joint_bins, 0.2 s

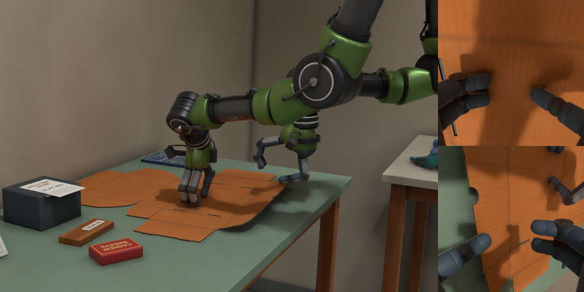R joints -35 -15 107 2 -97 29, 382 -48 65, 57 6 -82, 81 9 58, 42, tips 0 -30 129, 12 29 130, -12 29 130. L joints -13 14 65 42 -72 92, 526 41 3, 1 -2 -100, 1 -100 2, 42, tips 0 30 130, 12 -29 131, -12 -29 130. Torso joints 740. Base. Camera -48 1309 455, 37 -90 -22, -92 -39 3

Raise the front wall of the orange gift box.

125 125 119 128 140 129 84 128 128 128 128 128 128 128 128 128 128 128 128 128 128 128 107 128 128 128 128 128 128 128 128 128 128 128 128 128
